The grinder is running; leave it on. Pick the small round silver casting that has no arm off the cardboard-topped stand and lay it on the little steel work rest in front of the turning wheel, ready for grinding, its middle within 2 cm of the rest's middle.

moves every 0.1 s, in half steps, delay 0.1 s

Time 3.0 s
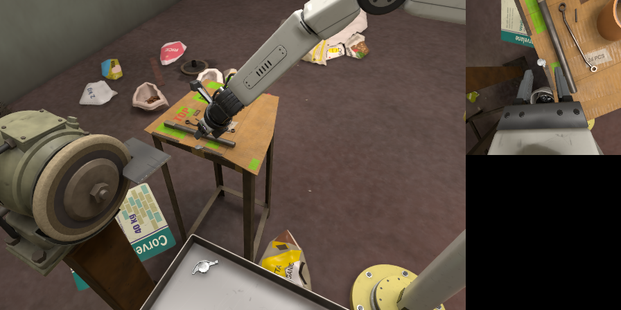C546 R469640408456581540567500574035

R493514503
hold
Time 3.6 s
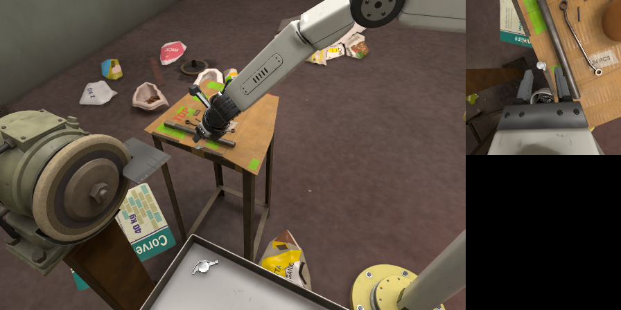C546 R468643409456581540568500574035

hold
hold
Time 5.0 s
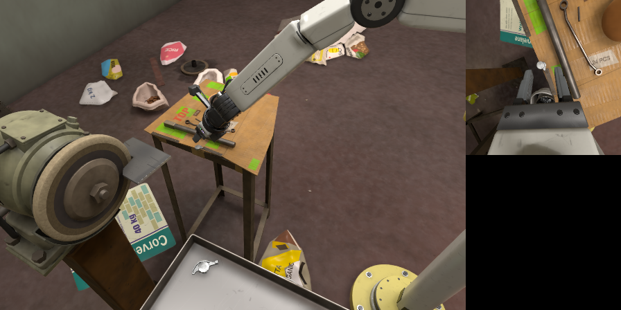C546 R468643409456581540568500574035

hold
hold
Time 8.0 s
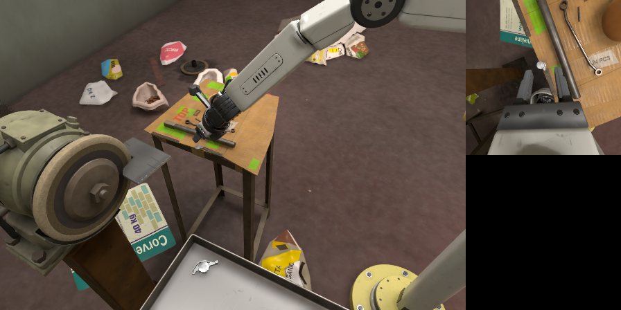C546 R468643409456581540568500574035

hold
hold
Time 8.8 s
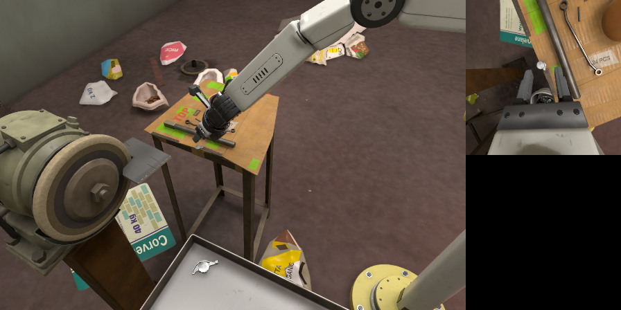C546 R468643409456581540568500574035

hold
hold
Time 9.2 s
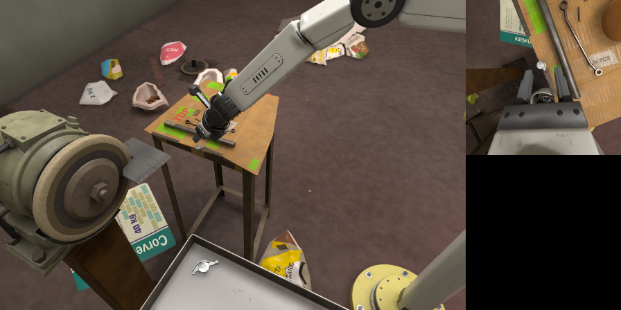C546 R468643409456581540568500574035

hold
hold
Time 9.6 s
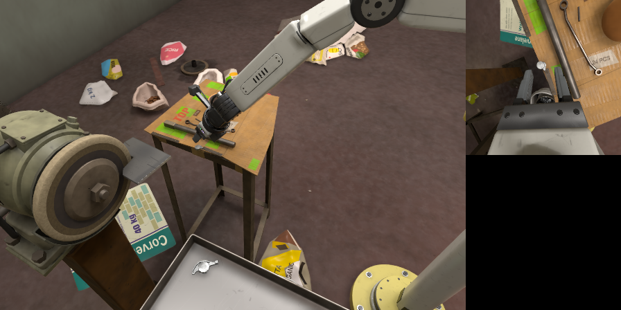C546 R468643409456581540568500574035

R496508499
R492518501
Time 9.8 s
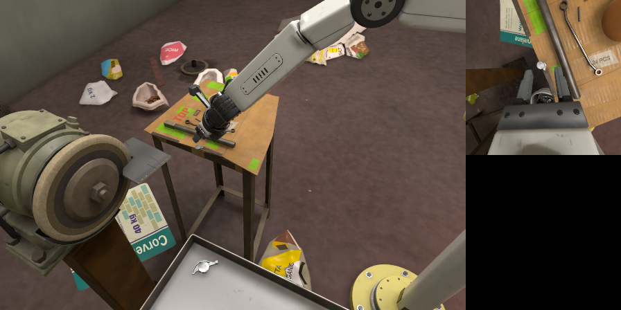C546 R468643409456581540568500574035

R486534502
R483546505502500502500
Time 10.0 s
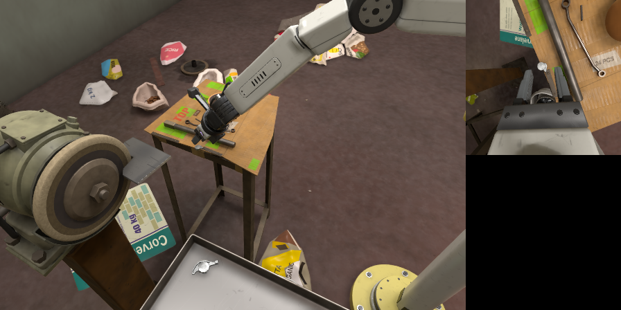C546 R467645409456581540568500574035

R487544506
R491532507500500500497
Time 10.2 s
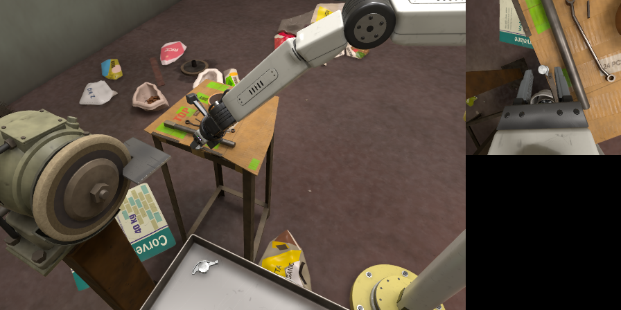C546 R465651409456580541568500574035

R493520505500500500496
R495514503
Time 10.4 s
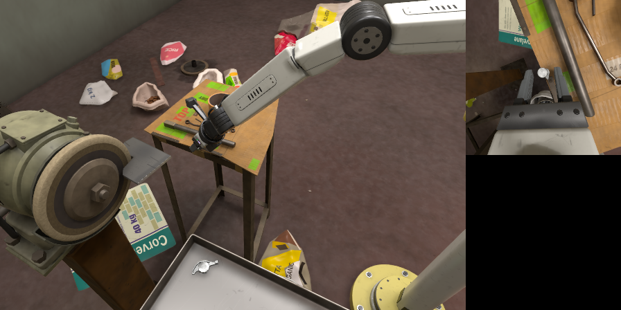C546 R464653410456580541568500574032

R498508502500500500497
hold
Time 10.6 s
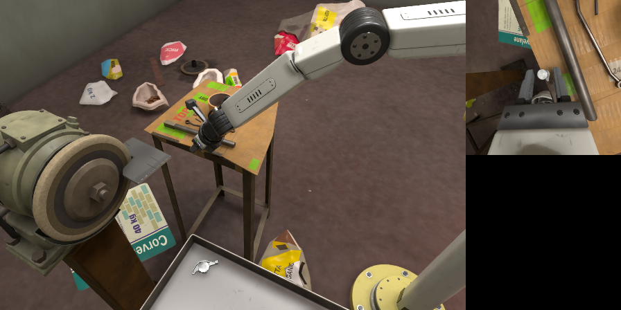C546 R464655410456580541568500574029

R500502500500500500497
hold
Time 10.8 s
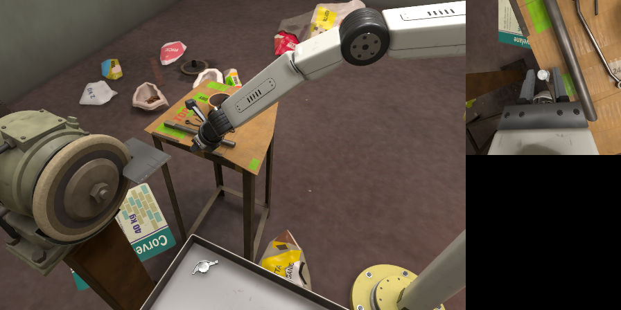C546 R464655410456580541568500573026

R502502500500500500497
hold
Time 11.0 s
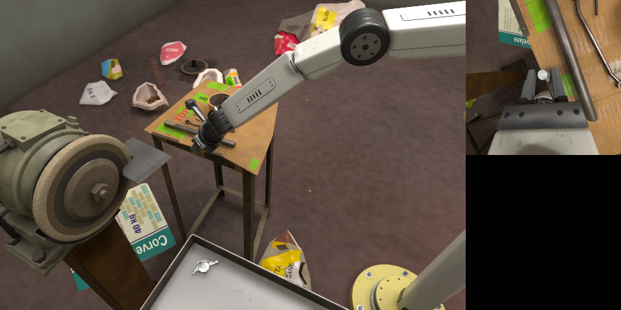C546 R464655410456580541568500573023

R502502500500500500497
hold
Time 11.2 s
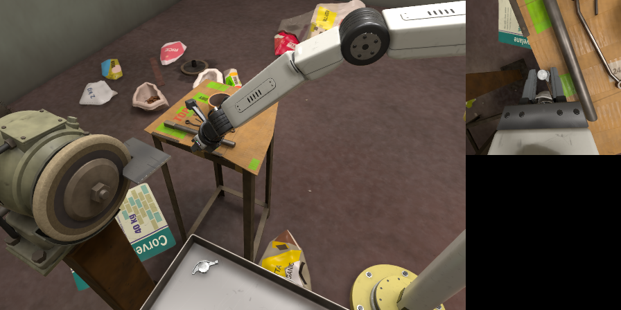C546 R464655410456580541568500574021

hold
R500502500
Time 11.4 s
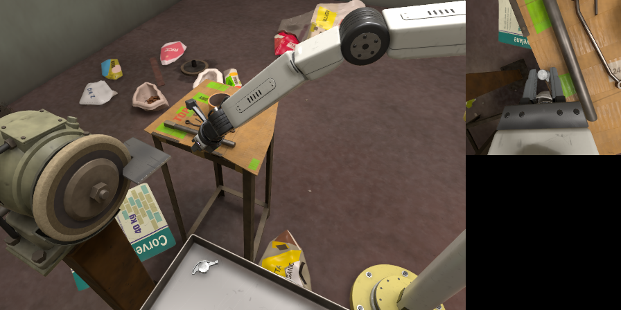C546 R464655410456580541568500574021

R500500500
R500494500
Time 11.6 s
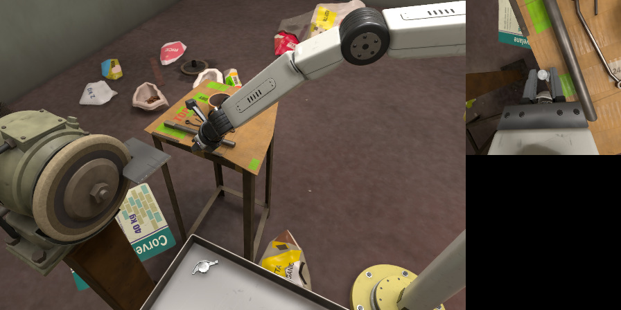C546 R464655410456580541568500574021

R502480500
R502464500
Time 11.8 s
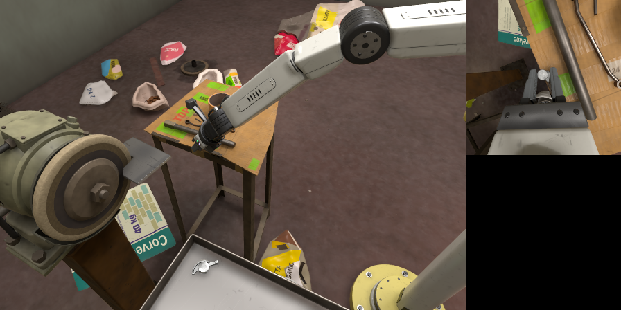C546 R464654410456580541568500573021

R504456499
R507456497
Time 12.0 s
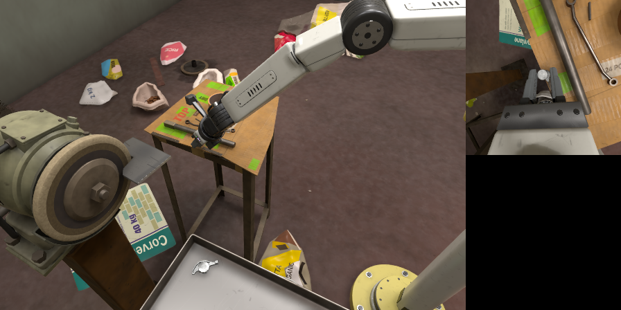C546 R464650410456580541568500573021

R507462497
R504474499
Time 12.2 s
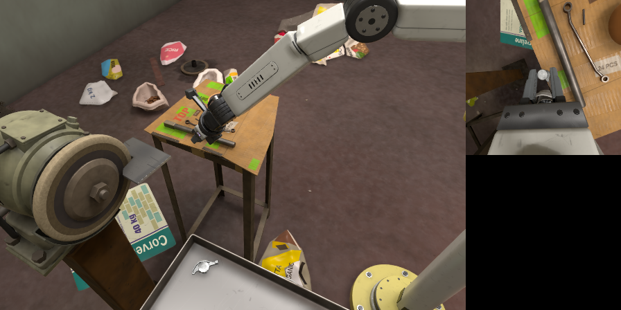C546 R465645410456580541568500573021

R504486499
hold
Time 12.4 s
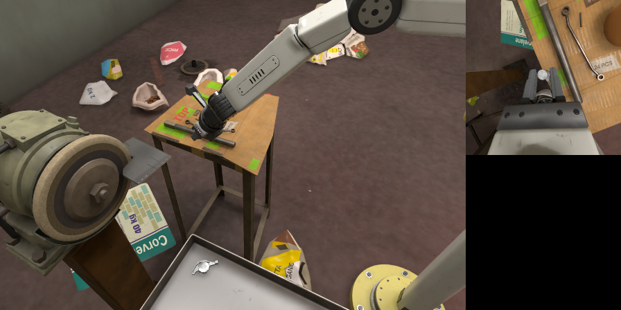C546 R466643410456580541568500573021

hold
hold
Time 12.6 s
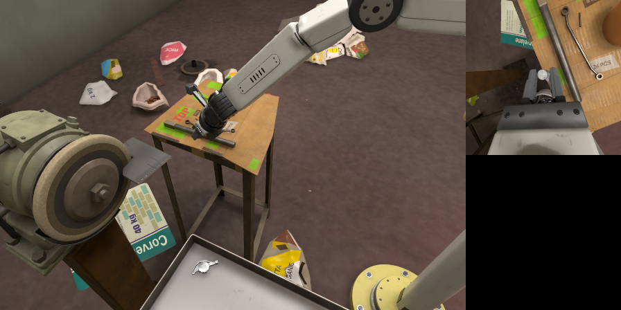C546 R466642410456580541568500574021

hold
hold
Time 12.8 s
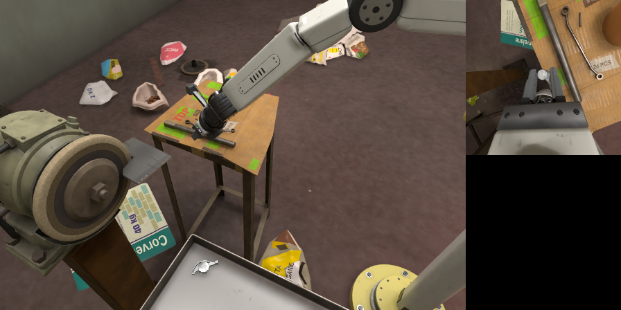C546 R466642410456580541568500573021

R500490500
R500478500
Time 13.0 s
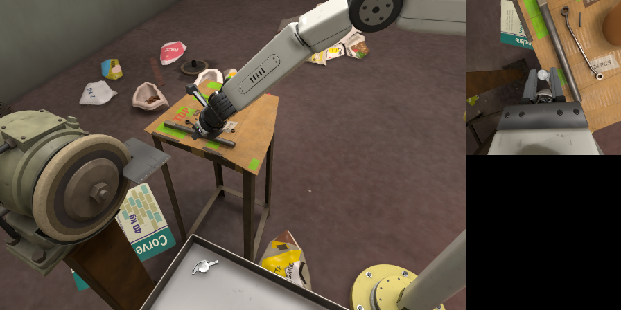C546 R466642410456580541568500573021

R503458496500498500500
R504440490500496500500
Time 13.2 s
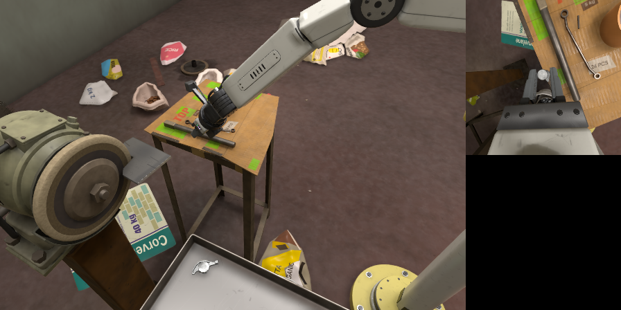C546 R466639410456580541568500574021

R501422480500494500500
R500410472500492500500
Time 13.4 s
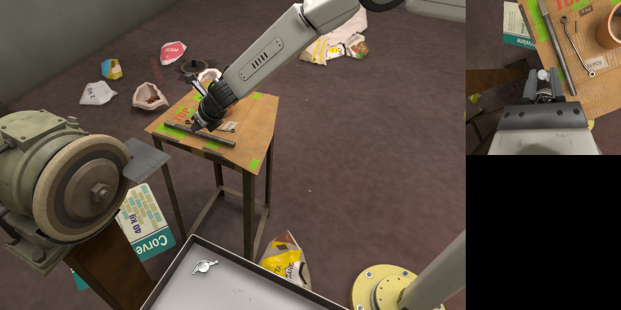C546 R466632408455580540566500575021

R500404462500490500500
R497406453500490500500
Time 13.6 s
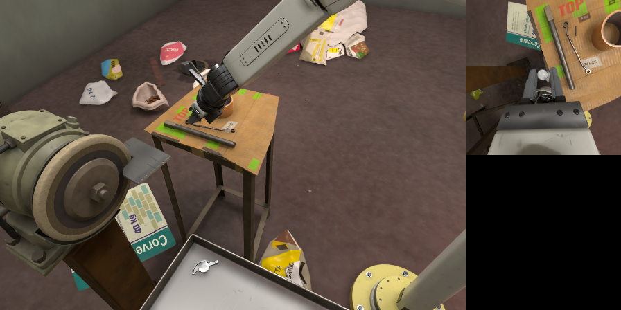C546 R466622405454580538564500577021

R494412444500488500500
R493416440500486500500
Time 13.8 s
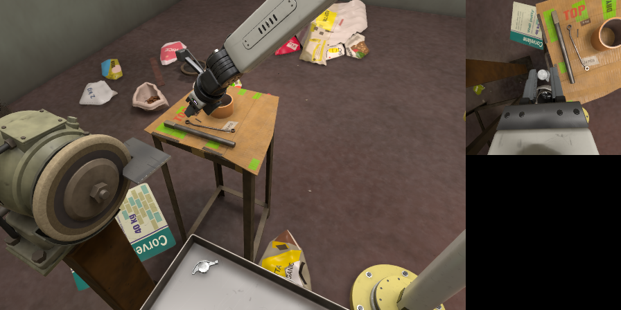C546 R466612399452580537561500579021

R490420434500484500500
R489422429500484500500
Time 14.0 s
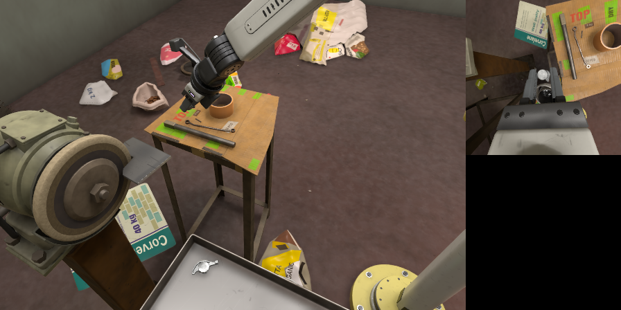C546 R465603393450580534556500583021

R488428423500482498500
R486436419500482498500
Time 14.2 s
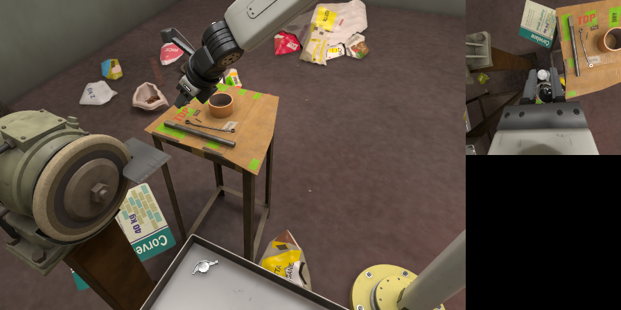C546 R464594385448580531551500586021

R483444414500482500500
R480450408500480502500
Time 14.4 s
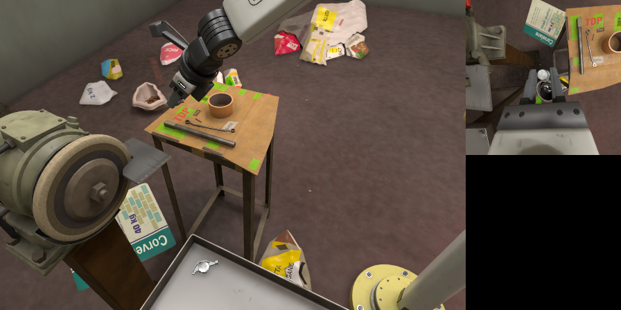C546 R462588376447580527545500589021

R479460404500480500500
R477472401500480500500
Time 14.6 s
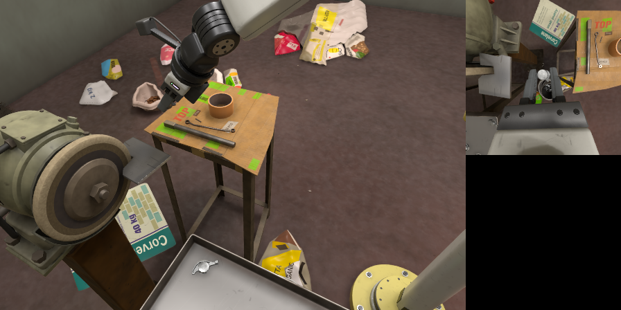C546 R460583366444580523538500593021

R475494401500482500500
R474514407498484500500
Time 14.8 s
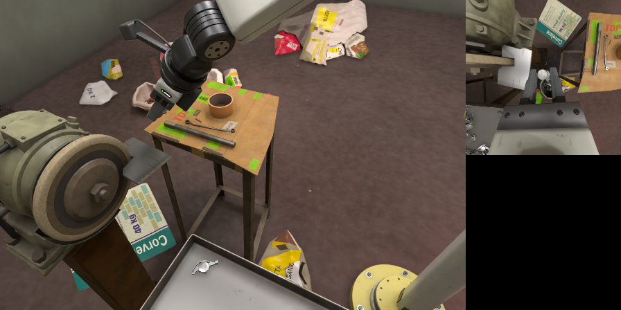C546 R458580355443580519531500595021

R479536430498488500500
R485546455500494500500
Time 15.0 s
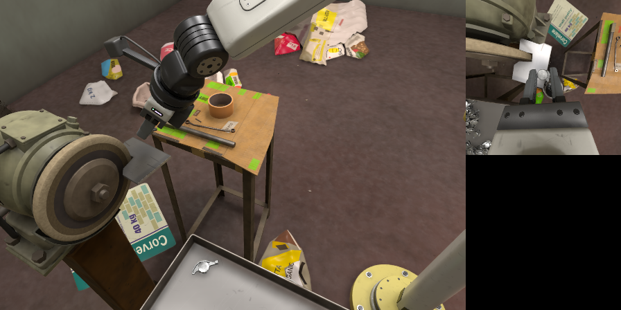C546 R455583345442580515526500597021

R491542478
R495532491
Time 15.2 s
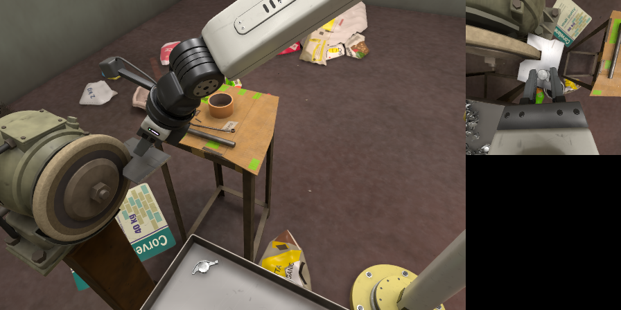C546 R454588342442580515524500597021

R498522498
R500514500500498500500
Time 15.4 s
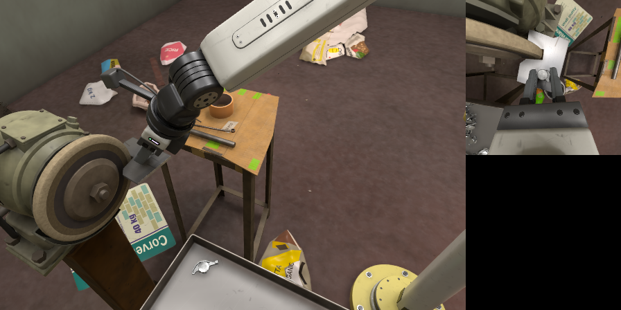C546 R454591341442580515525500597021

hold
R500504502
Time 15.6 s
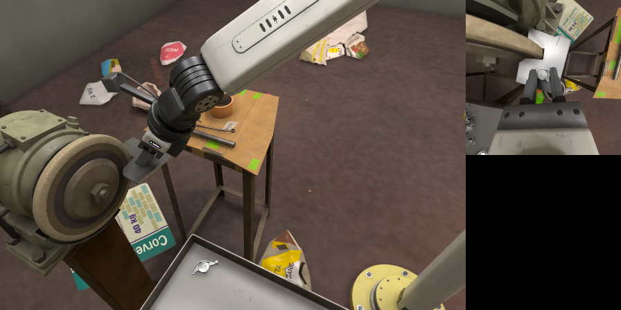C546 R454592341442580514524500597021

hold
hold
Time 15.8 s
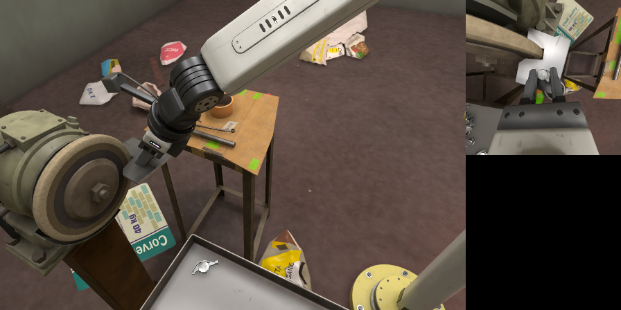C546 R453592341442580514524500597021

hold
R500502500500500500512
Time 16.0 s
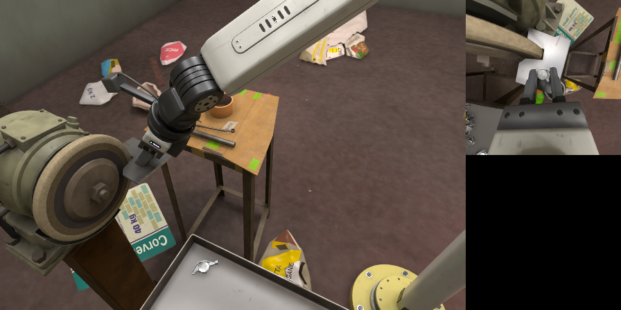C546 R453592341442580514524500597021

hold
hold
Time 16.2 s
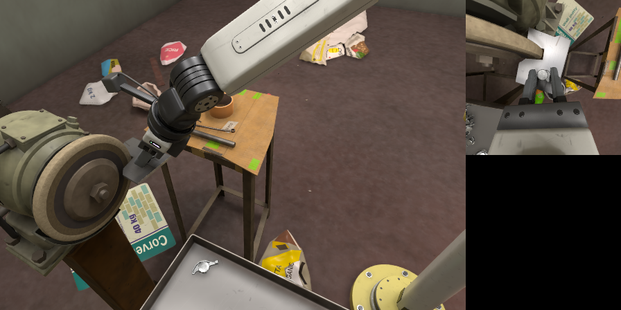C546 R453592341442580514524500597031

R500502500
hold
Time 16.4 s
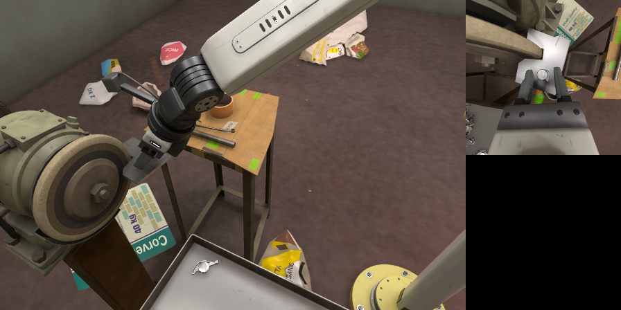C546 R453592341442580514524500597033

R502496498
R504486499
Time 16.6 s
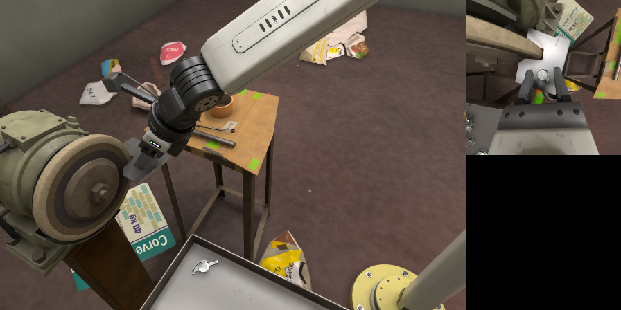C546 R454592341442580514524500597033

R509468497
R515450496
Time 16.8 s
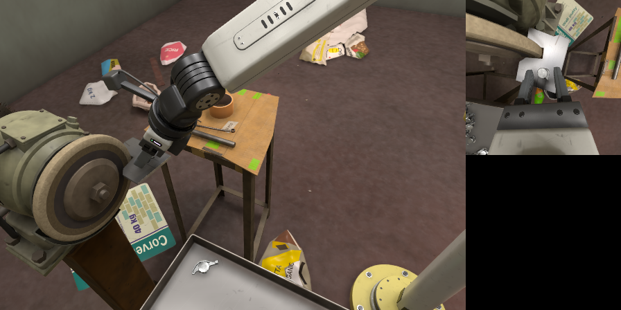C546 R454590341442580514524500597033

R525434494
R536424491
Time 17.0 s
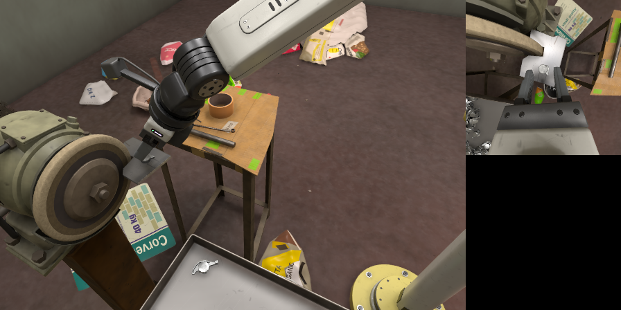C546 R456584340442580514524500597033

R538426490
R536438489
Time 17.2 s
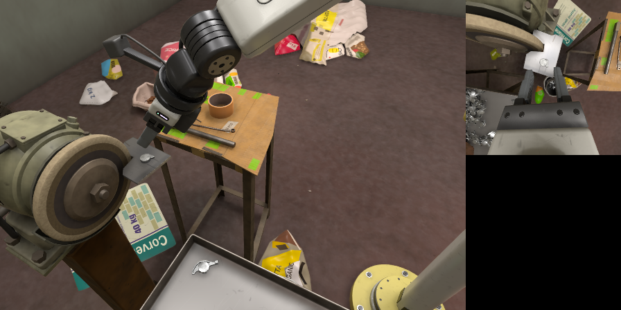C546 R460576339442580514524500597033

R528458492
R517474495
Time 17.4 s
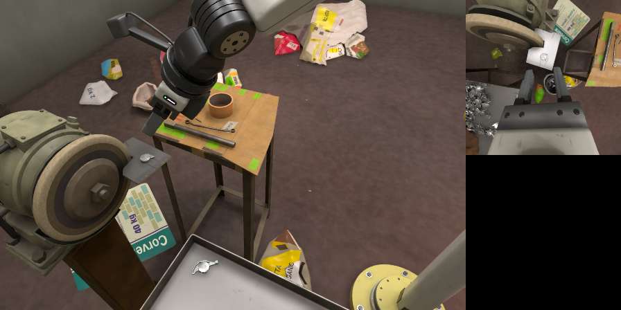C546 R464570338442580514524500597033

R508486499
hold
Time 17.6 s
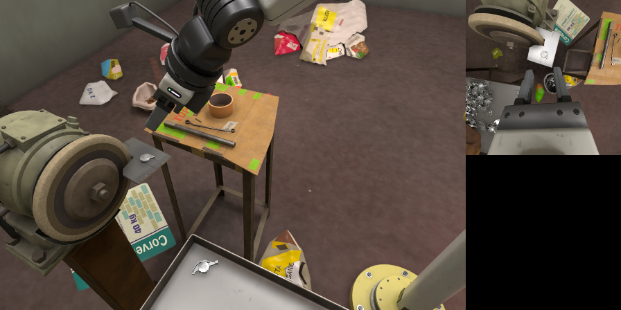C546 R465568338442580514524500597033

hold
R500500500
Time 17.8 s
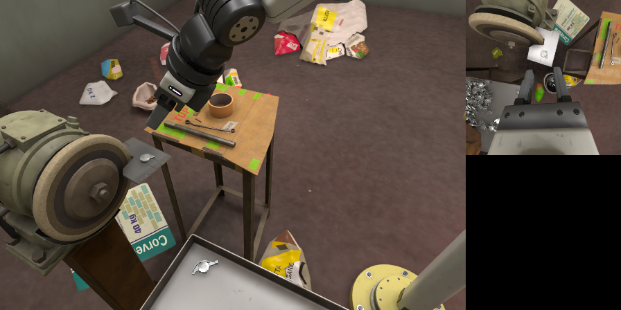C546 R466567338442580514524500597033

hold
hold
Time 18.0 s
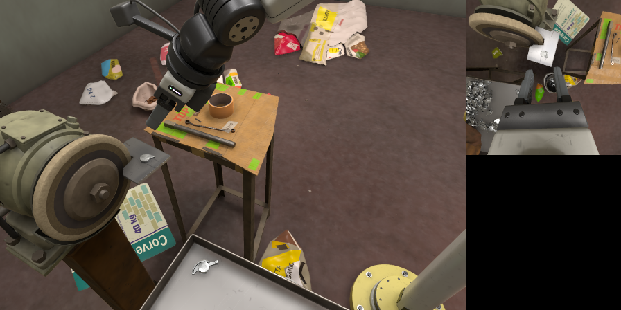C546 R466567338442580514524500597033

hold
hold
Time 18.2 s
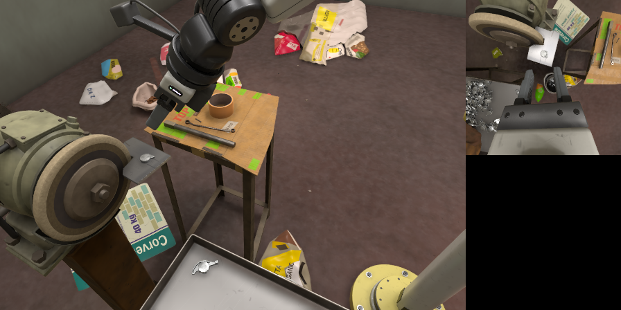C546 R466567338442580514524500597033

hold
hold
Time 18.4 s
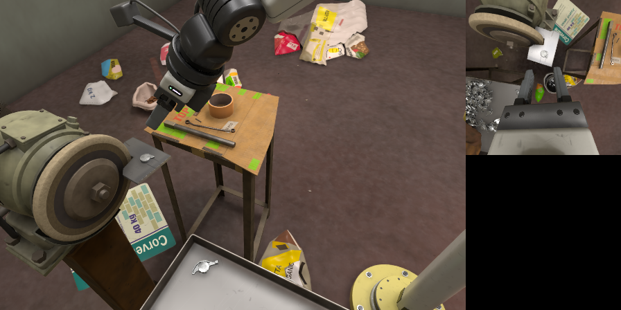C546 R466567338442580514524500597033

hold
hold
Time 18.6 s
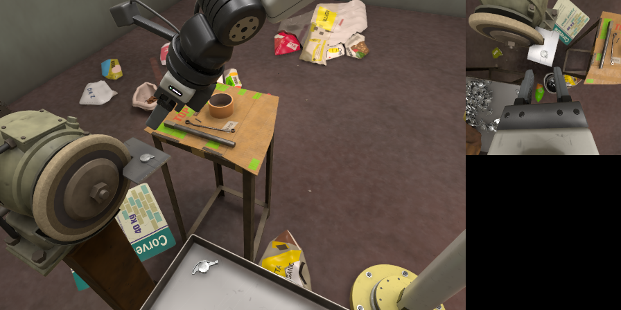C546 R466567338442580514524500597033

hold
hold
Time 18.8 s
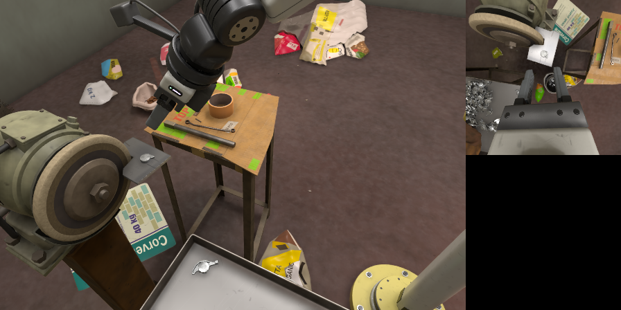C546 R466567338442580514524500597033

hold
hold
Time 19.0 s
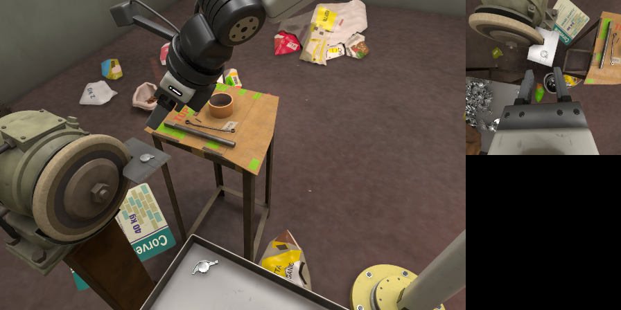C546 R466567338442580514524500597033

hold
hold
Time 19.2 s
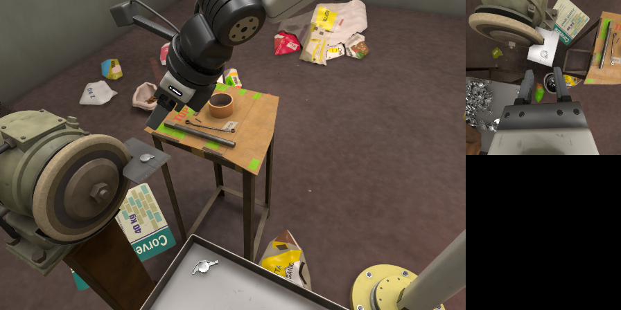C546 R466567338442580514524500597033

done
